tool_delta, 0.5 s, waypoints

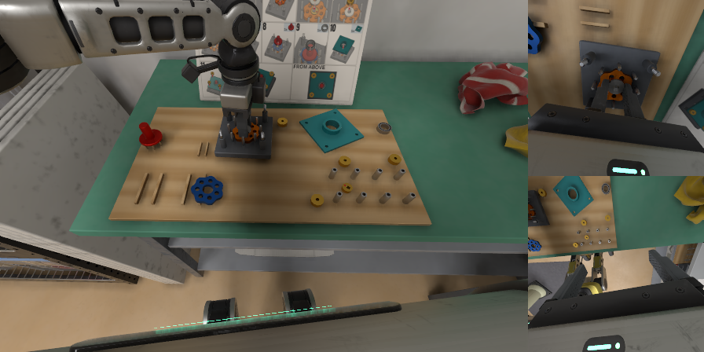R 313 58 237, 0 100 0, 99 0 11, 110. L -43 343 365, 0 100 1, 15 -1 99, 25. Base. Head -6 56. Camera 391, 0 83 56, 100 0 0

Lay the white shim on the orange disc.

L500500501500501500515 B500500500
